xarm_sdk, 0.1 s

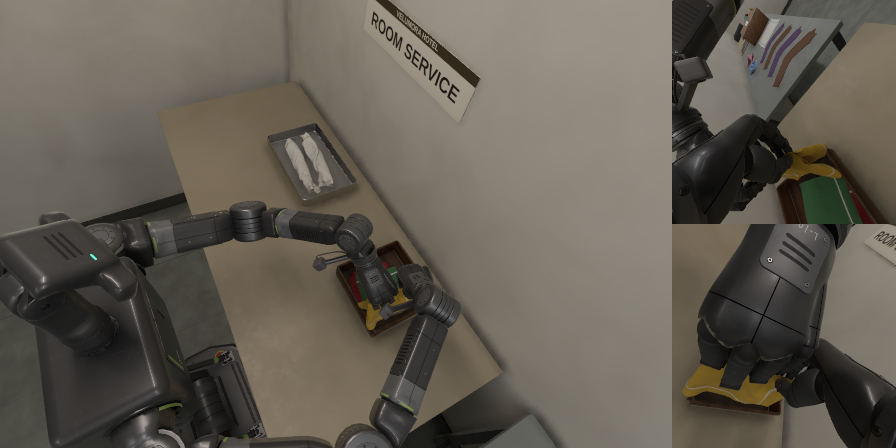R 632 -140 1034, 19 0 -98, 32 94 6, 0, tips 17 44 122, 22 58 126, 3 58 125, -13 53 122, -28 55 109. L 543 -119 1038, 27 0 -96, 10 99 3, 0, tips 16 -44 122, 21 -57 125, 5 -57 124, -13 -53 121, -27 -55 109. Base. Camera 224 -328 1875, 34 45 -82, 86 -51 8
right.set_servo_cartesian([632.2, -139.6, 1033.8, 176.6, 10.2, 160.6])
right.set_gripper_position(0)
right.move_thumb(16.7, 43.7, 122.2)
right.move_index(21.9, 58.3, 125.5)
right.move_middle(3.3, 57.6, 124.9)
right.move_ring(-12.7, 52.7, 121.7)
right.move_little(-28.0, 54.5, 109.4)
left.set_servo_cartesian([543.4, -119.3, 1037.6, 178.3, 15.6, 173.9])
left.set_gripper_position(0)
left.move_thumb(15.8, -43.6, 122.2)
left.move_index(21.3, -57.0, 124.8)
left.move_middle(4.6, -56.9, 124.2)
left.move_ring(-12.9, -52.7, 121.4)
left.move_little(-27.1, -54.5, 109.3)
base.move(0.0, 0.0, 0.0)

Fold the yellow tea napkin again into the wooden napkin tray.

right.set_servo_cartesian([632.8, -139.4, 1034.2, 176.7, 10.3, 160.6])
right.move_thumb(19.1, 68.8, 109.1)
right.move_index(20.1, 40.7, 118.4)
right.move_middle(4.5, 50.4, 121.2)
right.move_ring(-12.6, 53.1, 121.5)
right.move_little(-28.0, 55.0, 109.4)
left.set_servo_cartesian([543.6, -118.9, 1037.7, 178.3, 15.6, 173.9])
left.move_thumb(19.0, -67.9, 109.6)
left.move_index(20.0, -40.2, 117.7)
left.move_middle(4.8, -49.8, 121.1)
left.move_ring(-12.9, -52.5, 121.3)
left.move_little(-27.2, -54.9, 109.3)
base.move(37.5, -1.9, 1.9)
